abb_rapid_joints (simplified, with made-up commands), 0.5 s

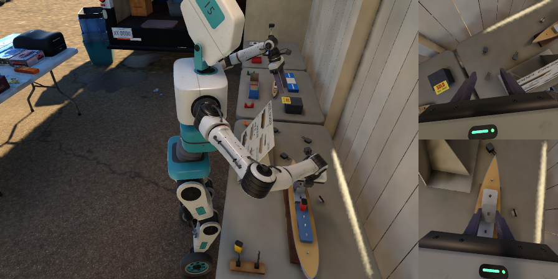R joints 70 70 -88 99 -79 58 -53, 454 -292 121, 12 41 -90, 96 -26 1, 37. L joints 65 52 -41 101 -103 96 4, 537 264 318, 34 -24 -91, -58 -82 0, 70. Torso joints 392. Base. Camera -48 -1061 1016, 10 79 -61, 99 -12 0
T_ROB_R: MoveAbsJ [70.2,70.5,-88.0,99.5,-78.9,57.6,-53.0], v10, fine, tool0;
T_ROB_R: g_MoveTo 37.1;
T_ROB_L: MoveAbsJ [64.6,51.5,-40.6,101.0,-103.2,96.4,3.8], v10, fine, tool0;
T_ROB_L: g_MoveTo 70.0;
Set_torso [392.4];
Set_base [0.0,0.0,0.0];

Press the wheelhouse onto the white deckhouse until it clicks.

T_ROB_R: MoveAbsJ [69.8,70.3,-87.6,98.9,-78.7,57.7,-53.6], v10, fine, tool0;
T_ROB_R: g_MoveTo 25.9;
T_ROB_L: MoveAbsJ [65.0,51.1,-40.7,100.6,-103.3,96.7,3.7], v10, fine, tool0;
Set_torso [390.9];
Set_base [0.1,0.1,0.0];
